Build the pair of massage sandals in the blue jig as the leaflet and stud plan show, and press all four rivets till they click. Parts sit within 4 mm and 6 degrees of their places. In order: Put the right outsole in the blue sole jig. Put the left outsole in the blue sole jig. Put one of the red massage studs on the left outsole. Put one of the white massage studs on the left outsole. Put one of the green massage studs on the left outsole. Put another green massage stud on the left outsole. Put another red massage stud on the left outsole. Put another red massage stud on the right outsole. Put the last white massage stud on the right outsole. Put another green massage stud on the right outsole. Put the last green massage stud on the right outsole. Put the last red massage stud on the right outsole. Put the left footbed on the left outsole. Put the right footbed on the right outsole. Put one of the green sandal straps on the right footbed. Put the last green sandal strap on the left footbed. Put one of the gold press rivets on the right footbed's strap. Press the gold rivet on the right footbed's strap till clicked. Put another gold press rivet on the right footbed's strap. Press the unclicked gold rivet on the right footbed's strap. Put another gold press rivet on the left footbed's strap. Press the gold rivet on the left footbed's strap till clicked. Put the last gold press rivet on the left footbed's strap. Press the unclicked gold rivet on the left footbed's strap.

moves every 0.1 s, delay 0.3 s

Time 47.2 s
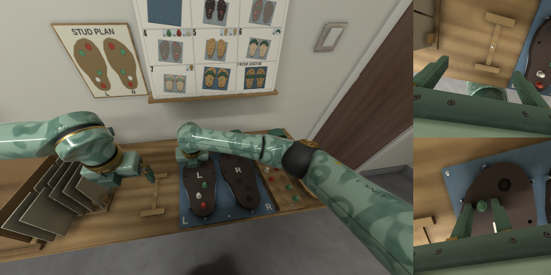C543 R487620336496597525599501515032e560563301 L445596303499599515599499514110e377535273 E500543

R552500504
R552500504
R552501503
R552501503
R551501503
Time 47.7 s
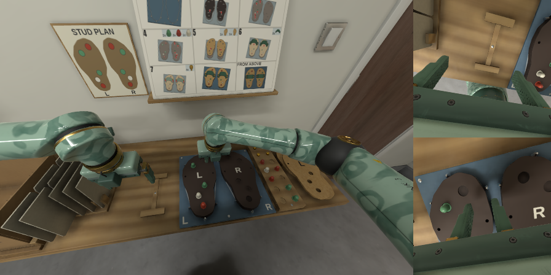C543 R510615338495597525599501515032e584562298 L445596303499599515599499514110e377535273 E500543

R552500504
R552500504
R550500503
R546500503
R538502503500501500500
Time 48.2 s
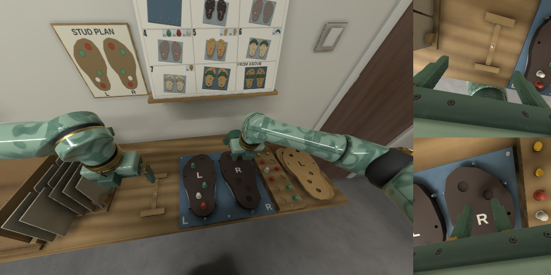C543 R539616341495597525599501515032e606561287 L445596303499599515599499514110e377535273 E500543

R528506502
R517505501
R507502500
hold
hold
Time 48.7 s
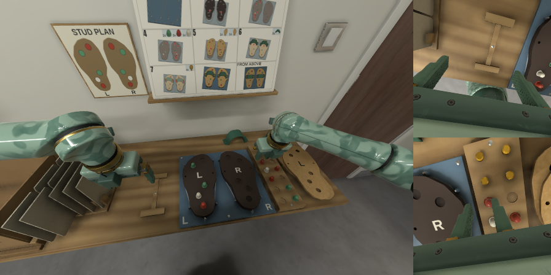C543 R560618342495597524599501514032e616561278 L445596303499599515599499514110e377535273 E500543

R500505499500500499500
R500511499
R500513500
R501512500
R500507499
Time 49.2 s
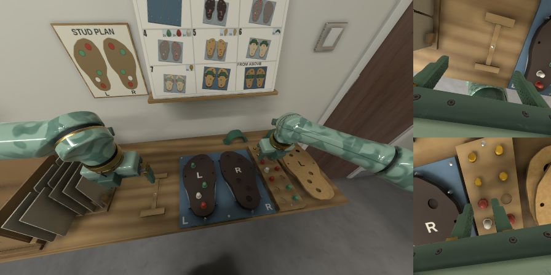C543 R561620342496597524599500514032e615562278 L445596303499599515599499514110e377535273 E500543

hold
hold
hold
R500499500500500500468
hold
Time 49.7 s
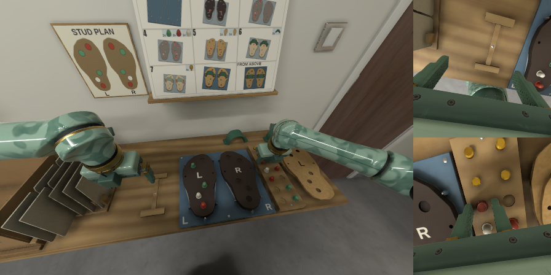C543 R561624342496597524599500514032e615564278 L445596303499599515599499514110e377535273 E500543

hold
hold
R500497499
R498483499
R493470500
R478475500
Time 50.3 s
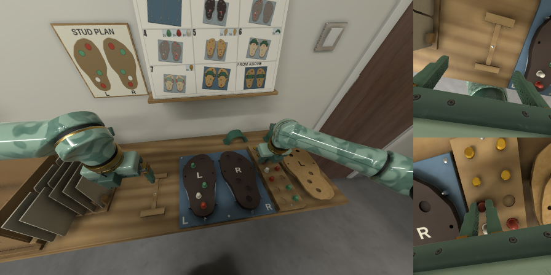C543 R561624342496597524599500514013e615563278 L445596303499599515599499514110e377535273 E500543

R461486501
R452494502
R450498502
R451500501
R451499501
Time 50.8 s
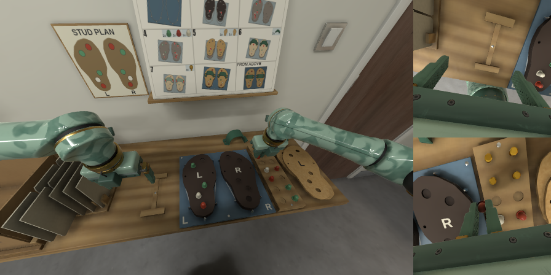C543 R548614343496597524599500514013e607560286 L445596303499599515599499514110e377535273 E500543

R451499501
R450499501
R450499501
R451500501
R455502501
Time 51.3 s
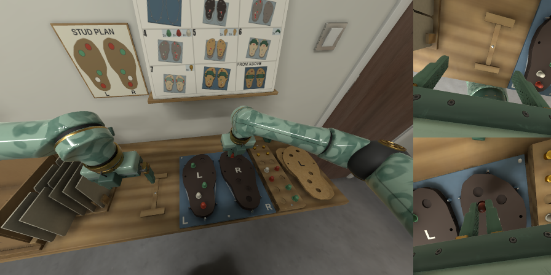C543 R521614344497597524599500514013e585560298 L445596303499599515599499514110e377535273 E500543

R462505501
R476512501
R490517500
R498512500
hold
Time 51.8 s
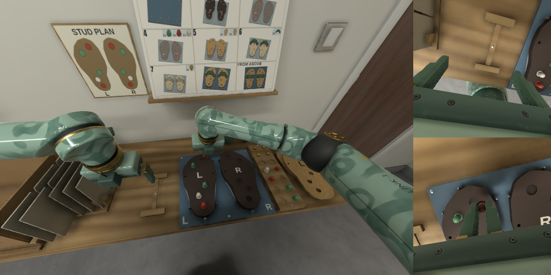C543 R497615344497597524599500514013e565561301 L445596303499599515599499514110e377535273 E500543

hold
hold
R500503499
R500506499
R500507500
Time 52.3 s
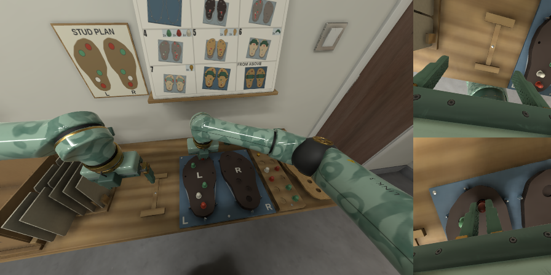C543 R495619344496597524599500514013e564563301 L445596303499599515599499514110e377535273 E500543

R500506500
hold
hold
R501500500
hold
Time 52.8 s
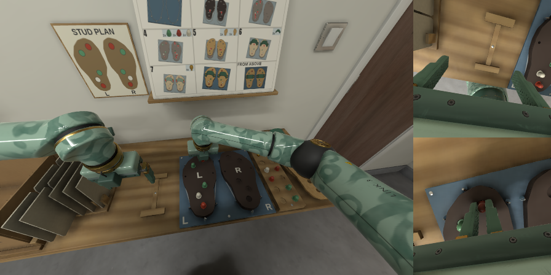C543 R495623344496597524599500514013e564565300 L445596303499599515599499514110e377535273 E500543

R500500499500500500519
hold
hold
R500499500
R501497500
R506485498
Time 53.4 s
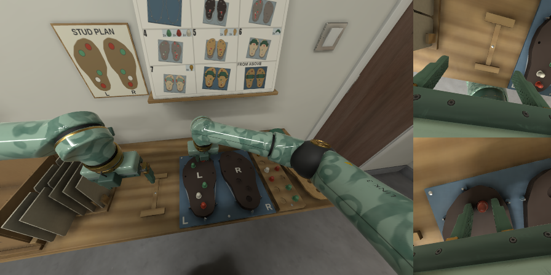C543 R495623344496597524599500514032e564565300 L445596303499599515599499514110e377535273 E500543

R514475495
R529482490
R542494485
R548500484
R549501483
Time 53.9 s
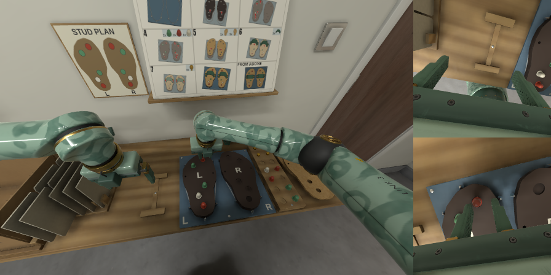C543 R502616342496597525599500514032e572562301 L445596303499599515599499514110e377535273 E500543

R549501482
R549501483
R549501483
R548501483
R548501483500500500500
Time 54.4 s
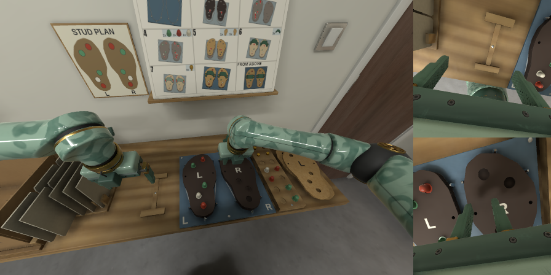C543 R528616333496597525599501514032e598562291 L445596303499599515599499514110e377535273 E500543

R548500483
R545500484
R539501486
R530504490
R521506493
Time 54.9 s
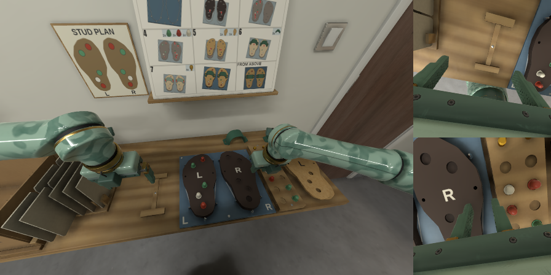C543 R554616325495597526599501514032e620559274 L445596303499599515599499514110e377535273 E500543

R511504496
hold
hold
R500506500
R501512500
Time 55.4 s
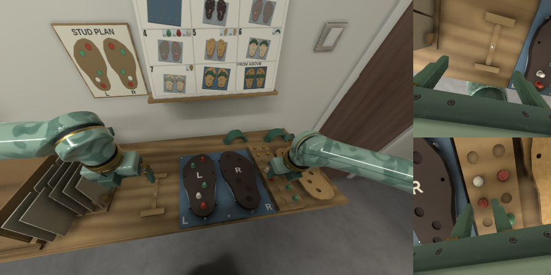C543 R564618321496597525599501514032e626558266 L445596303499599515599499514110e377535273 E500543

R501513500
R500511500
R500506500500501500500
hold
hold
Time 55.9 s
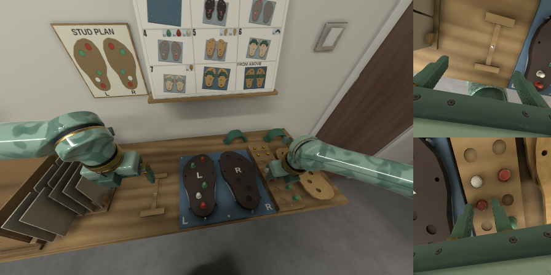C543 R564623322496597525599501514032e626560265 L445596303499599515599499514110e377535273 E500543

hold
R500500499500500500468
hold
hold
R500499500
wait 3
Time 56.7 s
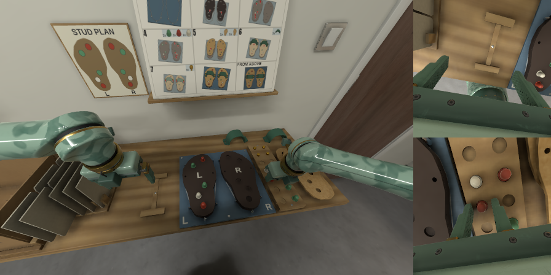C543 R564624321496597525599501514015e625561265 L445596303499599515599499514110e377535273 E500543

hold
R499491499
R497475498
R488470491
R473480480
R463491473
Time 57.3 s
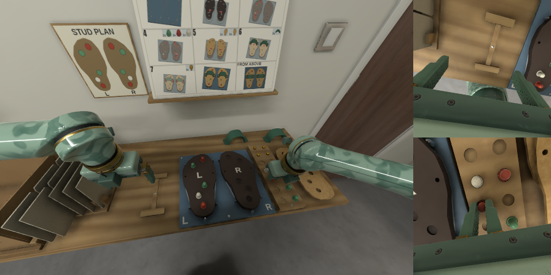C543 R563619321496597525599501514013e626559266 L445596303499599515599499514110e377535273 E500543

R460497471
R461500471499499500500
R464503473
R473509480
R485516489
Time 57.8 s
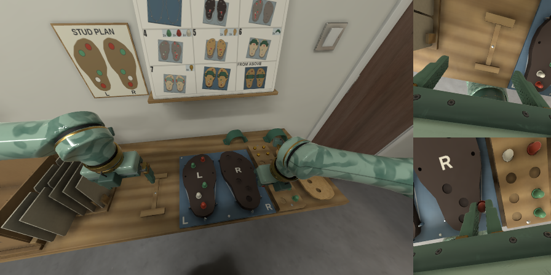C543 R545613307496597525599501514013e618559276 L445596303499599515599499514110e377535273 E500543

R495516496
hold
hold
hold
hold
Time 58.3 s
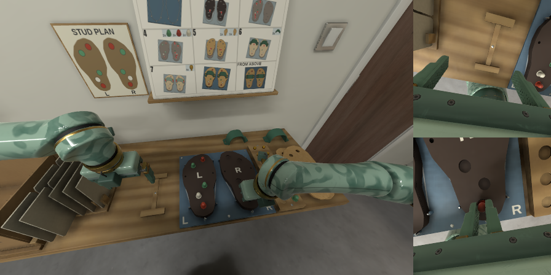C543 R537619302496597524599501514013e612564280 L445596303499599515599499514110e377535273 E500543

R500503499
R499506499
R499507499
R500506500
hold
hold
